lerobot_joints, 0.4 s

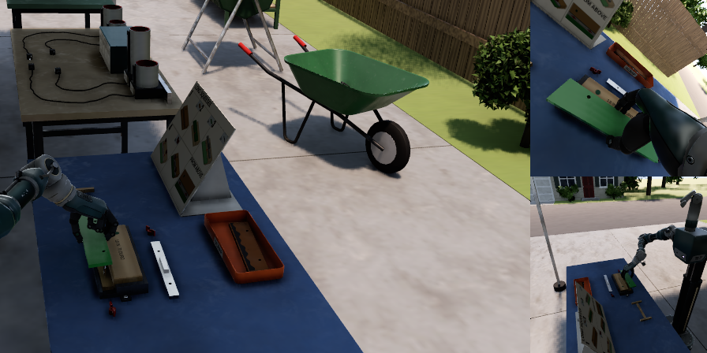R joints 33 61 -62 132 18 -73 70, 440 -162 79, 7 0 -100, 100 0 7, 49, tips 15 14 124, 24 78 125, 6 78 125, -10 42 56, -22 42 51. Torso joints 781. Base. Camera 266 -1697 999, 34 84 -43, 94 -33 8
{"j1.pos": 33.0, "j2.pos": 61.0, "j3.pos": -61.6, "j4.pos": 131.6, "j5.pos": 17.8, "j6.pos": -72.6, "j7.pos": 70.3, "grip.pos": 51, "thumb_x.pos": 14.9, "thumb_y.pos": 14.1, "thumb_z.pos": 124.2, "index_x.pos": 24.0, "index_y.pos": 78.1, "index_z.pos": 125.1, "middle_x.pos": 6.1, "middle_y.pos": 78.3, "middle_z.pos": 125.0, "ring_x.pos": -10.1, "ring_y.pos": 42.2, "ring_z.pos": 56.0, "little_x.pos": -21.8, "little_y.pos": 41.9, "little_z.pos": 50.6, "t1.pos": 780.8, "forward.pos": 0.0, "left.pos": 0.0, "turn_left.pos": 0.0}

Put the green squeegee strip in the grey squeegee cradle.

{"j1.pos": 32.5, "j2.pos": 63.7, "j3.pos": -61.0, "j4.pos": 129.4, "j5.pos": 21.5, "j6.pos": -69.1, "j7.pos": 68.3, "grip.pos": 35, "thumb_x.pos": 17.0, "thumb_y.pos": 43.7, "thumb_z.pos": 117.1, "index_x.pos": 22.7, "index_y.pos": 62.3, "index_z.pos": 122.2, "middle_x.pos": 5.5, "middle_y.pos": 63.4, "middle_z.pos": 121.1, "ring_x.pos": -10.2, "ring_y.pos": 42.5, "ring_z.pos": 55.9, "little_x.pos": -21.2, "little_y.pos": 41.4, "little_z.pos": 50.8, "t1.pos": 780.8, "forward.pos": 0.0, "left.pos": 0.1, "turn_left.pos": 0.0}
